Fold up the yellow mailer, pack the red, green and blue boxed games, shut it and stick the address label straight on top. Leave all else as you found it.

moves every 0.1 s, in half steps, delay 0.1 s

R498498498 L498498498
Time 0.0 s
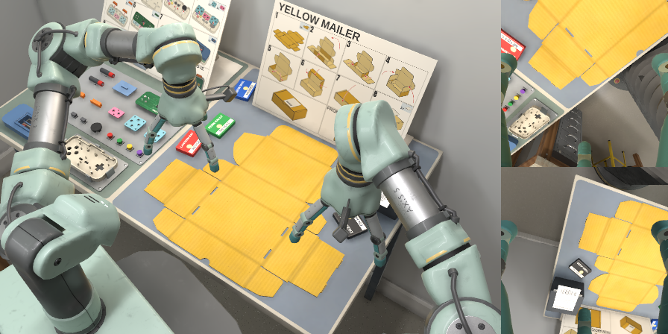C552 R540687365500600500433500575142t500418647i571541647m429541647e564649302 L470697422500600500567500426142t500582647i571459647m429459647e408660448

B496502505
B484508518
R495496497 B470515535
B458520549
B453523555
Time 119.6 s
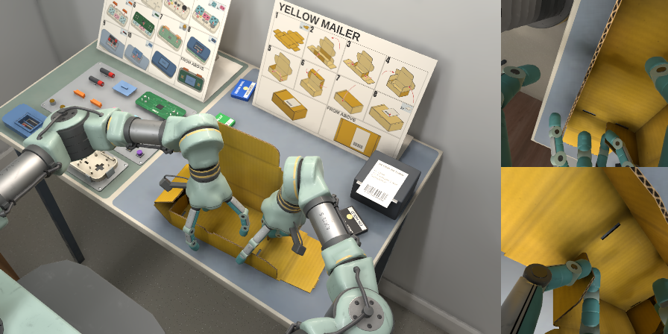C552 R513745398478597510406476524059t500499642i586550637m497512644e541691323 L482736396508597477467524591109t500572647i548472647m448470647e410693424

L452382535488460481500t500487500i490506500m510506500
L440394548486458479500t500493500i490506500m510506500
L430430577486456479500t500494500i490506500m510506500
L423466600484456480500t500492500i489506500m510506500
L415490617484456480500t500491500i491505500m511506500e368546512
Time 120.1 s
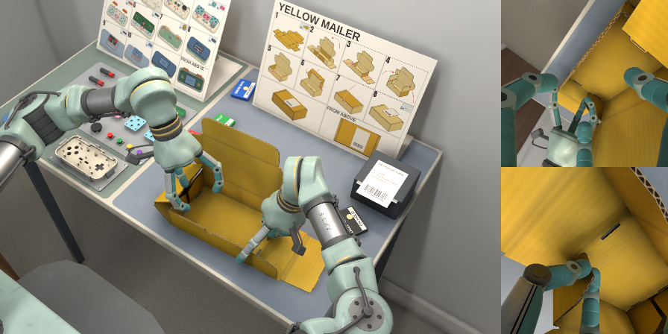C552 R513745398478597510406476523059t500499642i586550637m497512644e541691323 L471715407530592474446539575073t500553647i534481647m464479647e393689431

L407498617486456481500t500489500i495503500m506503500e369550502
L396502604486456479500t500488500i497502500m505503500
L389502587488460481500t500488500m503502500
L419502554493472486500t500494500m501501500
Lt500492498i488507496m513507496
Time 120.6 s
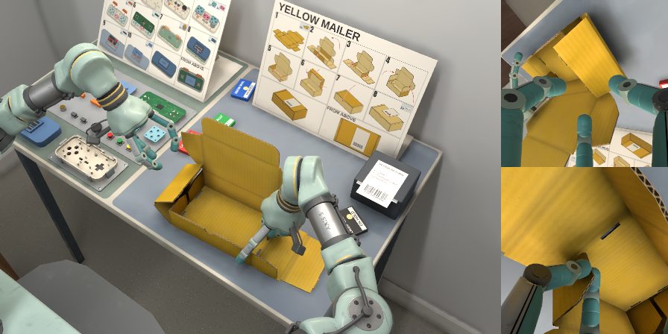C552 R513745398478597510406476523059t500499642i586549637m497512644e541691323 L450715431552583478433555549049t500536647i526485647m473484647e363699431

L491498502t500496500i499500500m501500500
L503498497500500502500t500491498i492505497m509505497
Lt500499501i506497502m495497502
hold
L501502496t500502501
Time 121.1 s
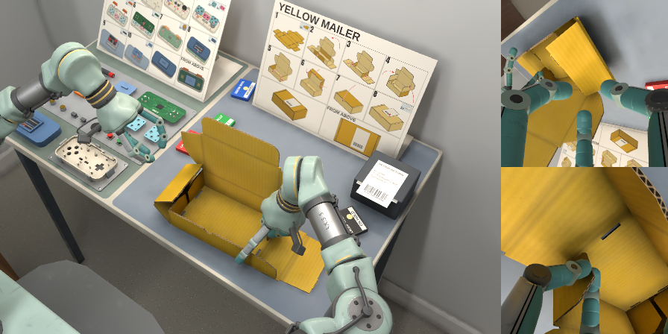C552 R513745398478597510406476524059t500499642i586550637m497512644e541691323 L447715433553582479432556546037t500529646i522488646m478487646e356701430

L508530493
L514562491i501499500
L519584488
L521586486
L529570482500500498500
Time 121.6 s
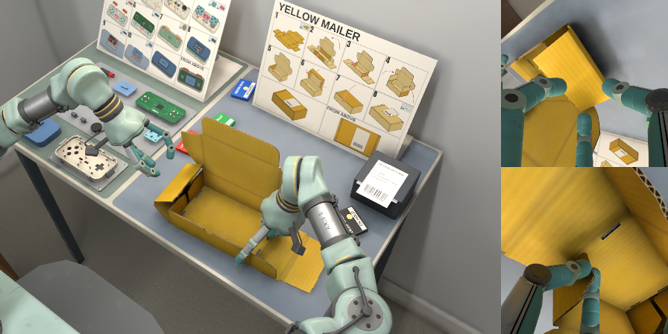C552 R513745398478597510406476523059t500499642i586550637m497512644e541691323 L450726431553582479432556546044t500530647i526485647m474485647e357706428

L538552477498502498500
L547524471497502493500
L552506468495500493500
L552498466497500493500
L550500468500500498500
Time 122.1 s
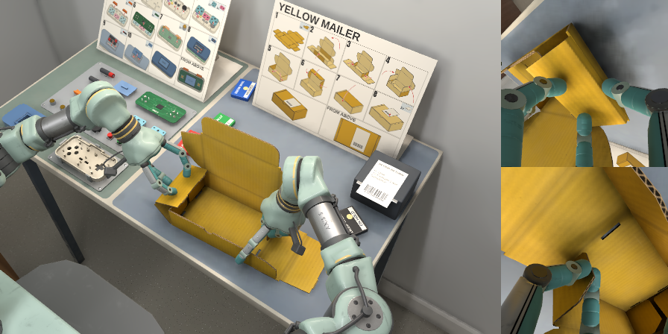C552 R513745398478597510406476523059t500499642i586550637m497512644e541691323 L459734426556580477434560546044t500530647i526485647m474485647e362714426

L541508472506500510500
L531510480512498519500
L517508487510498519500
hold
hold
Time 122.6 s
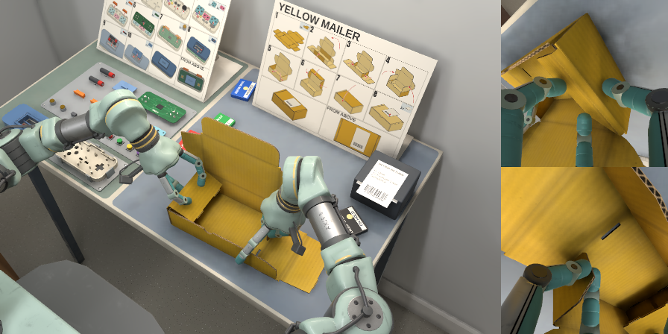C552 R513745398478597510406476523059t500500642i586550637m497512644e541691323 L466736422549585481429551548044t500530647i526485647m474485647e372713427

hold
hold
Li500501500
L500500498502500502500
L503504497506498510500
L503510497512498519500
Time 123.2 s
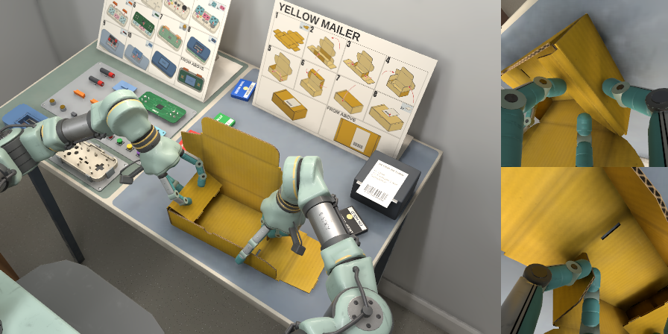C552 R513745398478597510406476523059t500499642i586550637m497512644e541691323 L466737422548586482428551548044t500530647i526485647m474485647e373712428

L505514495515498526500
L505518495514496528500
L505520495512496529500
L505520497512498531500
L504518499510498531500
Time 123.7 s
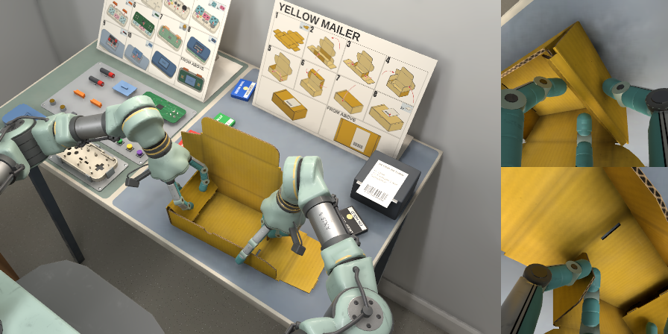C552 R513745398478597510406476524059t500500642i586550637m497512644e541691323 L467740421532594491420532550044t500530647i526485647m474485647e381706429

L504516499508498530500
L502516498506498530500
L500518500506500530500
L495522503506500528500
L490522506505500524500
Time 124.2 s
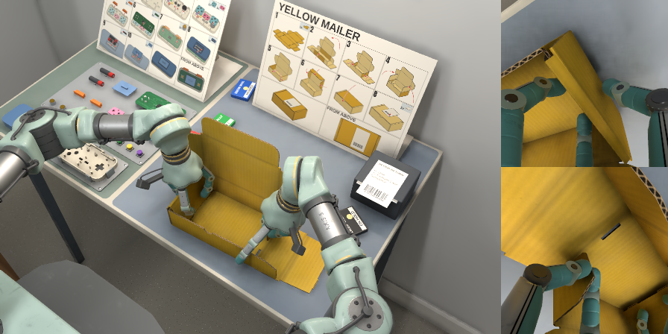C552 R513745398478597510406476524059t500500642i586550637m497512644e541691323 L467745422509600497414510551044t500530647i526485647m474485647e393698429

hold
hold
Li500501499
L498498498500500500500m499501499
hold
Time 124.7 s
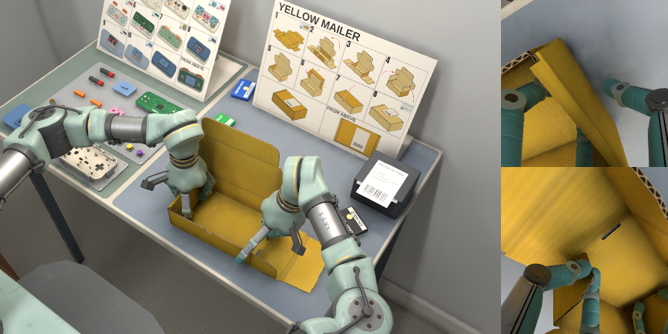C552 R513745398478597510406476524059t500500642i586550637m497512644e541691323 L466748422499600499414500551044t500530647i526485646m474485647e397696429

hold
L498498500t500499500
Lt500495500i497502501m503502501
L496500501t500495500
Lt500495500m504502500
L496502501t500495500i495503500m505503500
Lt500495500i495503500m505503500
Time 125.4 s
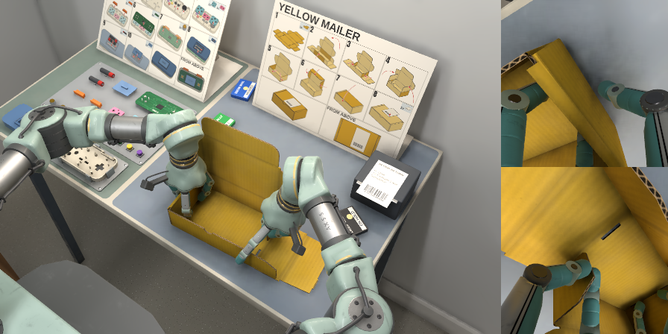C552 R513745398478597510406476524059t500500642i586550637m497512644e541691323 L466748423499600499414500551037t500524647i524486647m476486647e397696429

L496502501t500495500i495503500m505503500
Lt500495500i495503500m506503500
L494500499t500495500i494503499m506504499
L496498499t500495500i494504499m506504499
L496496499t500495500i494504499m501501499
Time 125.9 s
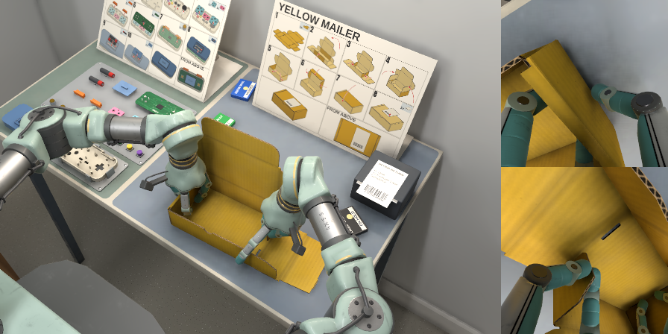C552 R513745398478597510406476524059t500500642i586550637m497512644e541691323 L465749423499600499414500551021t500516647i517490647m483490647e396697429

Lt500495500
L498498500t500499500i495503500
Li495504499
L498498498t500492496i491506495m509506496
Lt500479488i478515483m523514485
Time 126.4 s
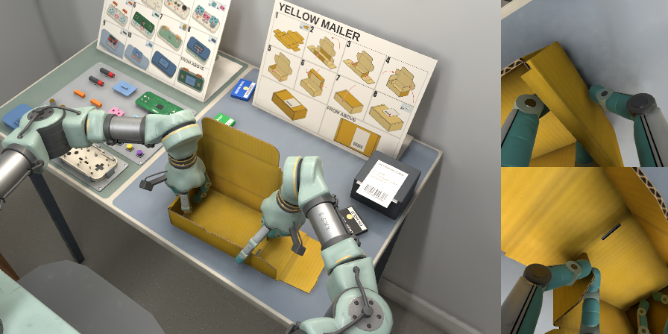C552 R513745398478597510406476524059t500500642i586550637m497512644e541691323 L465749423499600499414500551016t500514647i512491648m484490646e396697429

L498498498t500469478i467521469m534520472
Lt500467476i470522469m530520473
Li474522473m524520477
Li474523473m523521478
Lt500469478
Li475524473m522521478
hold
hold
Lt500469477i476524473m521522478
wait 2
Rt500483503i509505492m491505499 Lt500468477i476525474m520522479
Ri512507489
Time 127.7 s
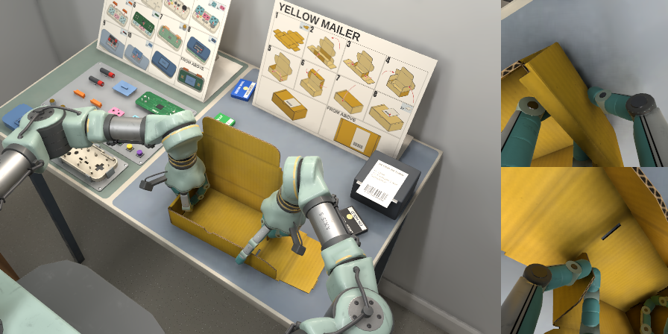C552 R513745398478597510406476523059t500500642i586550637m497512644e541691323 L465749423499600499414499551004t500511646i505493643m494493642e396697429

Rt500474508m491505499
Rt500470507i505503496m489504500 Lt500468476i478525474
Rt500469504m484503502 Lm519523480
Rt500469501m485501503
Rt500468497m490500503 Li478526475m518523481
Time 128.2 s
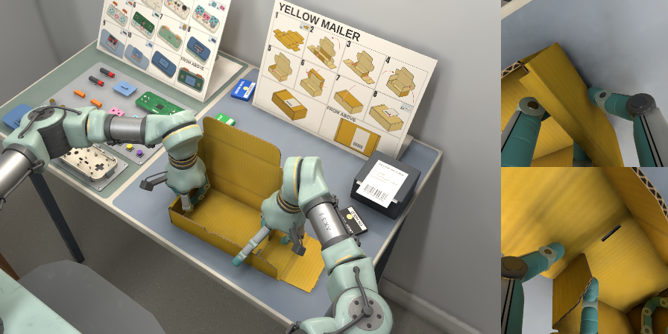C552 R513746398478597509406476524102t500462651i598557626m482517643e541691323 L465749423499600499414499551004t500511646i505493643m494493642e396697429

Rt500473496m496499502
Rt500480496
Rt500482495 Li479526475m517523481
hold
Rt500491497 Lt500467475i480527476m516524482
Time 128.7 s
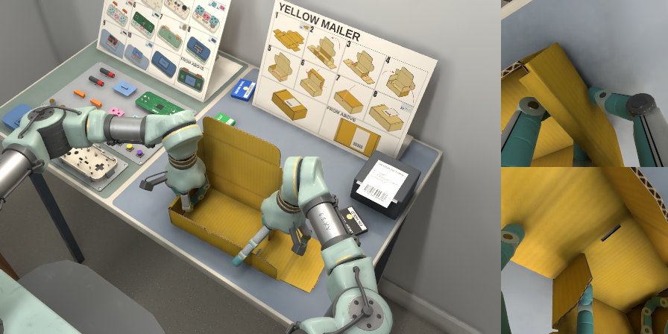C552 R513746398478597509406476524133t500422646i598556627m473517646e541691323 L465749423499600499414499551004t500511646i505493643m494493642e396697429

Rt500504501
Rt500507502
Rt500508502 Li481527477m515524483
R498496498
R497494495t500505502
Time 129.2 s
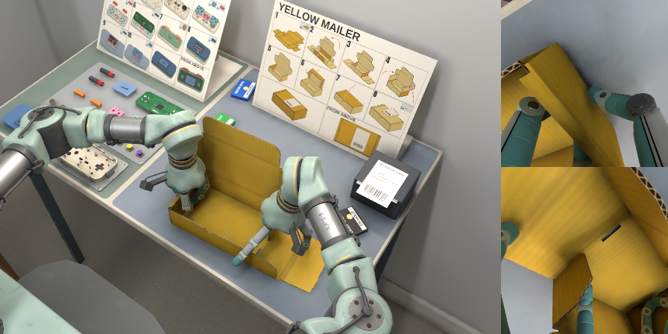C552 R513746398478597509406476524133t500422646i598556627m473517646e541691323 L465749423499600499414499551004t500512646i505493644m494493642e396697429

Li482528477m514524483
Rt500501500
Rt500499499 Lt500466474m513524484
hold
Li483528478m512525485
R497484495t500499500
R494458489
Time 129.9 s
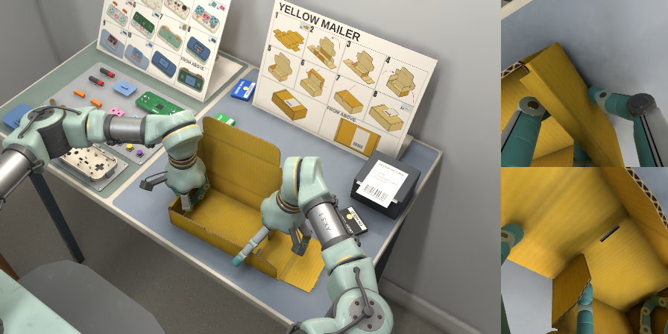C552 R513745398478597509406476524131t500424646i598556627m473517646e541691323 L465749423499600499414499551004t500512646i505493644m494493643e396697429

R481432482500496498500
R461420471501486496500
R429432468502466492500 Lt501466473m511526484
R394456471503442486500
R366478477504422480500 L500498500
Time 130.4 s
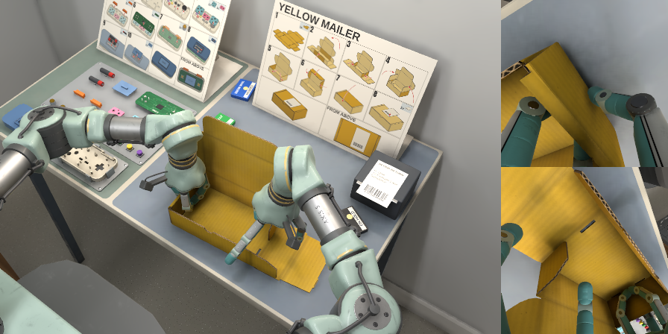C552 R507733393479597509404478516132t500423646i598556627m473517646e542683322 L465749423499600499414500551004t500512646i505493644m494493643e396697429

R353488478505412478500
R351490480505408478500
R351490478505408478500
R352490476507410479500
R352490476507410479500
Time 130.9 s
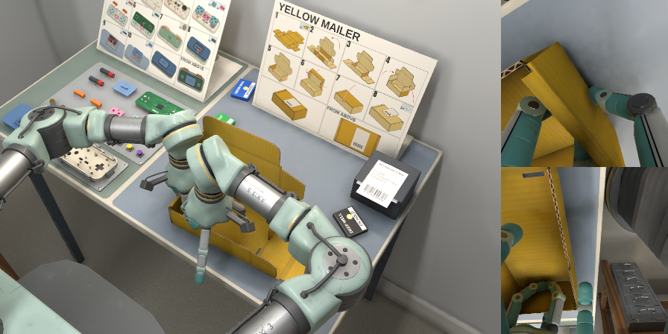C552 R476730389492600502412494452132t500423646i598556627m473517646e531675339 L465749423499600499414500551004t500512646i505494644m494494643e396697429

R367494492504422482500
R390502517503444488500
R428508540501470494500
R467510550 Lt501465472i484527479m511525485
R495508542502496500500
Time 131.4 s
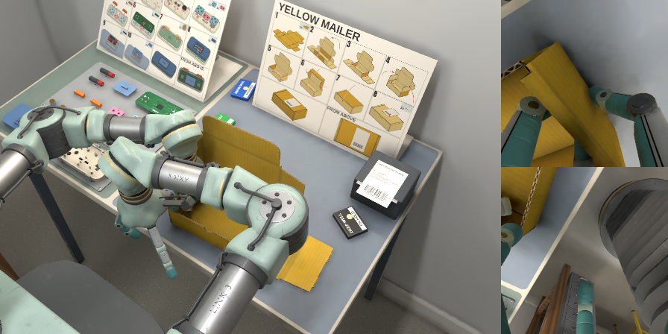C552 R449730390503600504448505415132t500424646i598556627m473517646e510668356 L465749423499600499414500551004t500512646i505494644m494494643e396697429

hold
R503500505
L499496496
hold
hold
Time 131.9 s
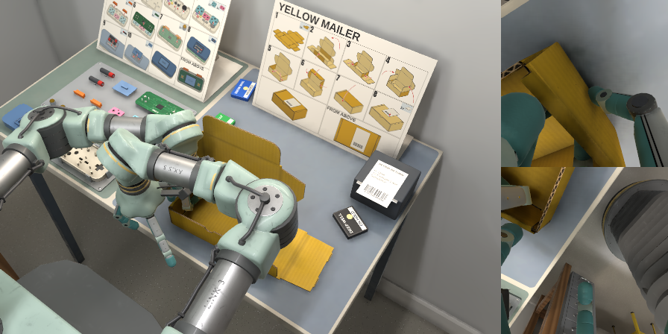C552 R449731396503600504450505414132t500424646i598556627m473517646e507668358 L465749423499600499414500551004t500512646i505494644m494494643e396697429

R501506496t500502500i469482519m463520500
R503512497500498500500i468482519m462521500
R503516495t500501500i472484514
R503516497
R501516496m496502499
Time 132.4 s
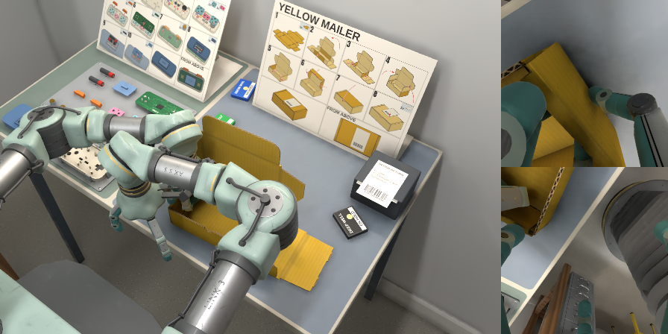C552 R449733395503600504451505413134t500425646i569540645m439535648e508670358 L465749423499600499414500551004t500512646i505494644m494494643e396697429

R500514498 Lt501464471m510525485
R501516496
R501518496
R500524498t500501501
R502526498
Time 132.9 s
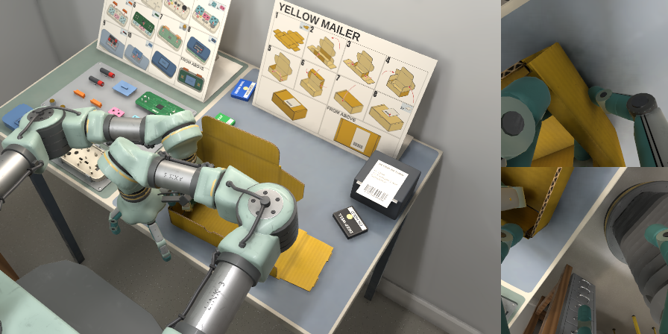C552 R449735395504600507451508413135t500424646i565537646m435537647e508671358 L465749423499600499414500551004t500512646i505494644m494494643e396697429

R502530498
R504532499
R504532501t500503502
hold
R504528501t500504502
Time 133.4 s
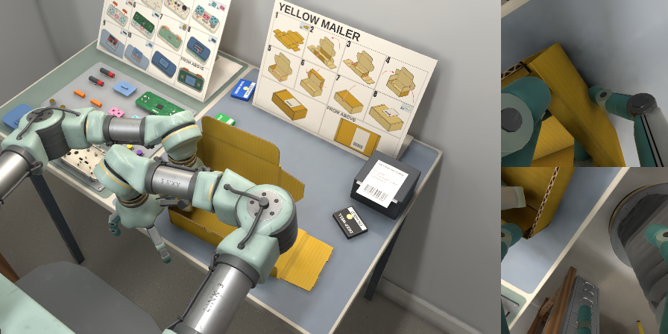C552 R448737395506599511450512414135t500423645i565537646m435537647e508671358 L465750423499600499414500551004t500512646i505494644m493494643e396697429

Rt500505503
Rt500509503
Rt500512504
Rt500515505
Rt500517505 Lt501471479i485520484m510518489
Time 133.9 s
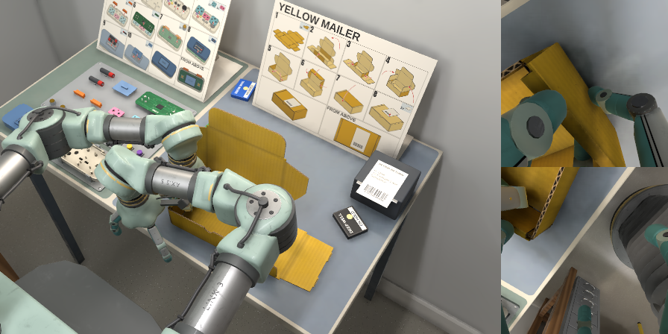C552 R449738396506599511451513414140t500416644i565537646m435537647e507672358 L465750423499600499414500551004t500512646i505494644m494493643e396697429

R504522493t500519505 Lt500489494i495507496m503506497
R504524493t500521506 L501492496t500501500i501500500m499500500
R502526492t500522506 Lt500502500i502499500m498499500
R502528492t500523506 L500494498t500503500i503499500m498499500
Rt500524505 Lt500503500i504499500m497499500
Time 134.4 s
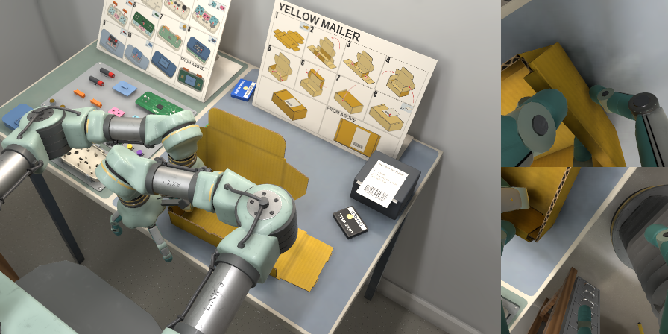C552 R449738396506599512451513414139t500418645i565537646m435537647e508672358 L465749423499600499414500551009t500515647i506492644m492492644e396697429

Rt500526505 L500498500t500512499i515494501m487494501
R500528490t500527505 Lt500514500i516494502m485493503
Rt500528505 L500500500t500511500i514495502m487495503
Rt500529505 Li508497501
Rt500530505 L500498500t500501500
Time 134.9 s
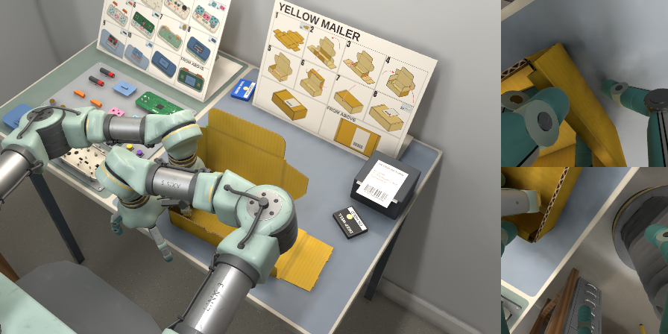C552 R449738397506599513451515414138t500419645i565537646m435537647e508672358 L465749423499600499414500551038t500529646i522486646m478486646e396697429

Rt500531505 L500498500m498499500
Rt500532505
Rt500533505
R499524487t500534505
R499514487t500535505
R499500487t500536505
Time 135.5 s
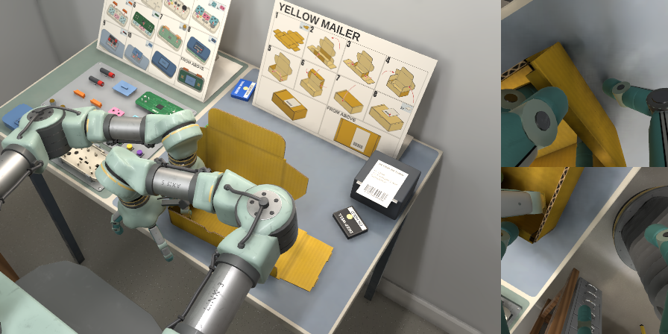C552 R449738397507599513451515414137t500420645i565537646m435537647e508672358 L465749423499600499414500551044t500530646i526485646m474485647e396697429

R497490485
R497482485t500530502e502504498 L498498498
R499474487t500522501e502500498
R500468492t500512500
R499470496t500497500
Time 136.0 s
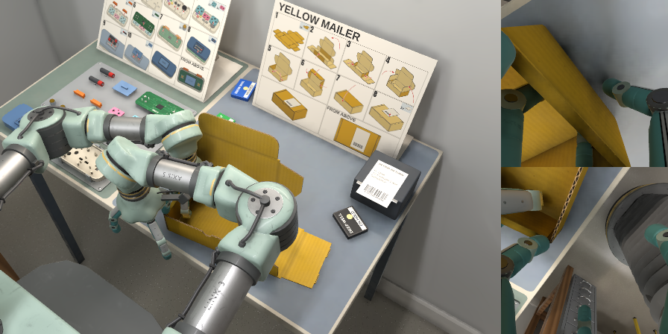C552 R449733395504600507451508413115t500453650i565537646m435537647e508670358 L465749423499600499414500551044t500530646i526485646m474485647e396697429

Rt500477498
Rt500474497
Rt500480497
hold
hold
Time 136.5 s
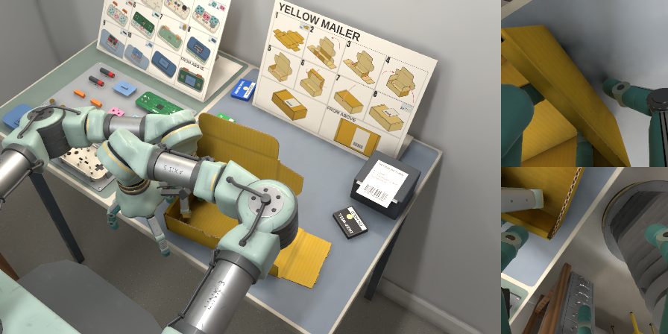C552 R449731395503600504451505413132t500427647i565537646m435537647e508669358 L465749423499600499414500551044t500530646i526485646m474485647e396697429

hold
R503498497
hold
hold
hold
R531490478498528510500t500505500i495497500m504498500
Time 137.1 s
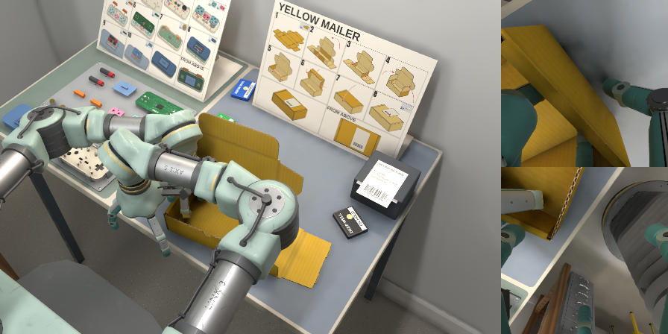C552 R449731395503600504451505413134t500425647i565537646m435537647e508669358 L465749423499600499414500551044t500530646i526485646m474485647e396697429

R560482460494556519500t500512500i489494500m510494500
R586478445493576525500i489494500m510494500
R590476442492578527500t500508500i489494501m510494500 L503494497
R590478444492578527500t500505500i489493501m510494500 L501470496
R589482450490578527500t500504500i489494500m510494500 L500442498
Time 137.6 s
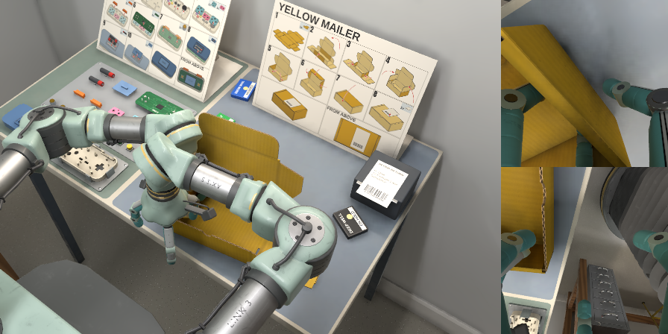C552 R461728388491600502421494438109t500437647i553531646m446531647e524674346 L465749423499600499414500551044t500530646i526485646m474485647e396697429

R592490461491580525500t500505500i496498500m509495500 L501410496
R597496470491580525500t500507500i496498500m504498500 L508400491497498495500
R599502476492580527500t500509500m503498500 L541414472489494475500
R603504479492578527500t500500499i496497500m504498500 L576442451479488455500
R602506481492578527500t500511499i481489496m520488496 L605468433470486438500
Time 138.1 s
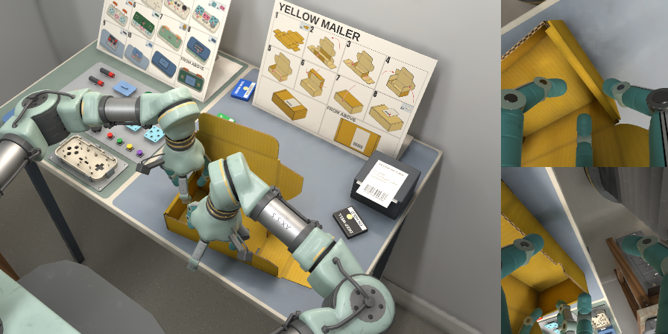C552 R482726379473596507404473496088t500446647i544526647m456525647e542685323 L468732421503600497413505549044t500530646i526485646m474485647e397687430

R596506484493574523500t500503500i499500500m501500500 L609482430467484434500
R564504487495552515500t500514499i489494498m510494498 L578488449476488452500e516596473
R530500494t500499500i509505501m490506501 L538492475487492475500
Rm493504501
R496498501500500500500
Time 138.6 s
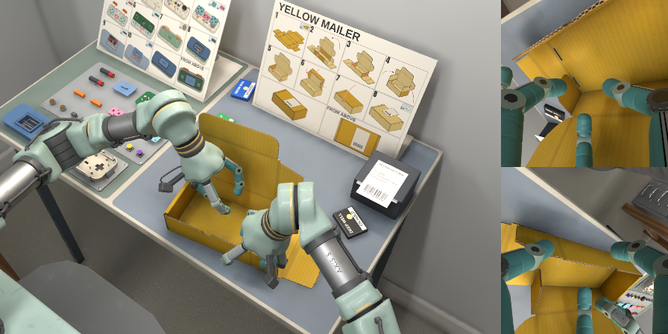C552 R499727376464591518418460540065t500457646i534520646m466520645e548692304 L488728409541589481419545537044t500530646i526485646m474485647e400705425

R496498499 L496500499500500498500
hold
hold
hold
hold
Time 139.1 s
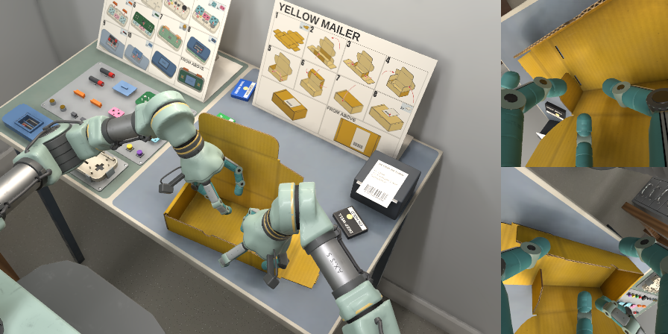C552 R499727376464591518418459540081t500452646i542524646m458524647e548692304 L488728409543588481419547536044t500530646i526485646m474485647e400706425

R496498501 L496498499
R494498501
hold
hold
hold
R498496500 L497516497t500497500i497502500m503502500
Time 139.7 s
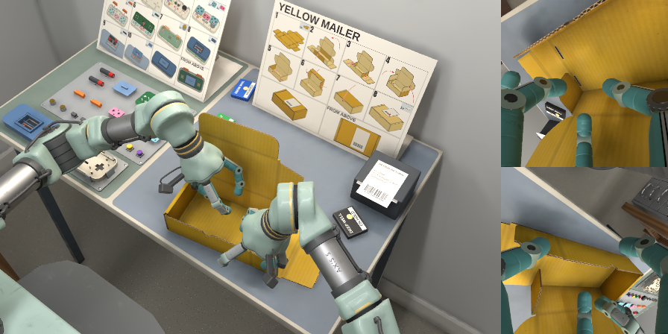C552 R499727377464591518418459540081t500452646i542524646m458524647e548692305 L488728409543588481419547536044t500530646i526485646m474485647e400706425

L497536497t500489500i490506500m510506500
L495552497t500489500m510506500
L496554499i493504500m507504500
L496554499t500492497i489506495m511507495
L497554497t500498500i498502500m503502500
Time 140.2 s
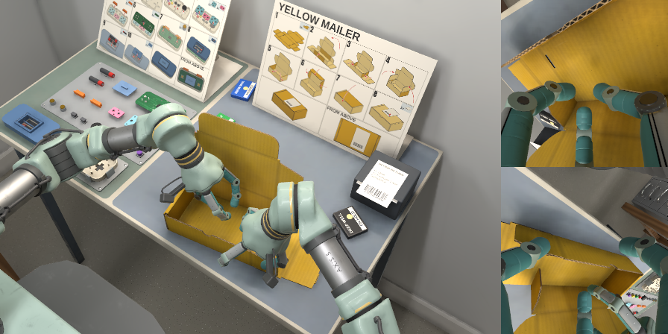C552 R499727377464591518418459540081t500452646i542524646m458524647e548692305 L488737409542588481419547536022t500519646i516490646m484490647e398712424

L497552497t500493497i491505495m510506495
L497550497t500483491i480512486m521512486
L496548499t500498500i497502499m503502499
L498540500t500493497i490506495m510506494
L498526500t500507504i507495505m494495505
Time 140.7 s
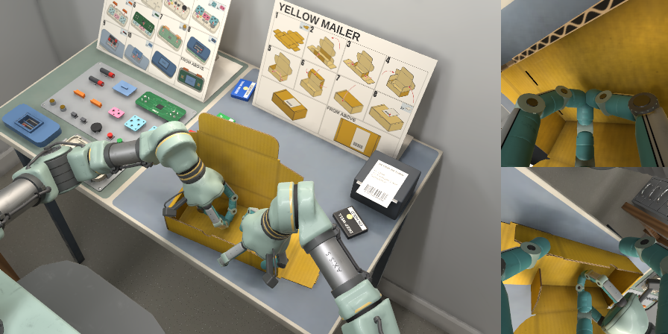C552 R499727377464591518418459540081t500452646i542524646m458524647e548692305 L487749409542589481419547536000t500510643i507497642m494497642e396719421

L498510500i507495505m492495505
Lt500509505m492495504
Lt500511506
Lt500513507
R498504500 Lt500514507
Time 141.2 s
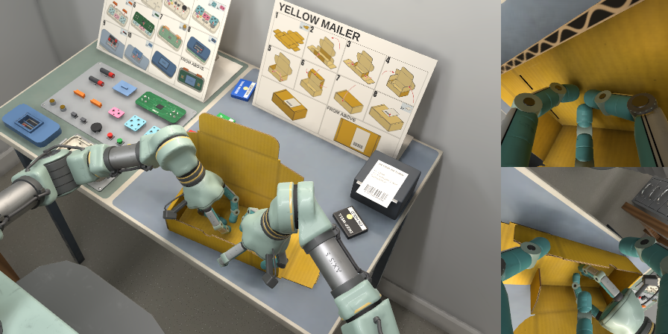C552 R499727377464591518418459540081t500452646i542524646m458524647e548692305 L487750409543588481419547536010t500508642i513493647m486492646e395721421

R499528496500498500500 Lt500516507
R499556496 Lt500517507
R503574503500496500500 Lt500518508
R509572516500492502500 Lt500520508
R514546528501480504500 Lt500521508
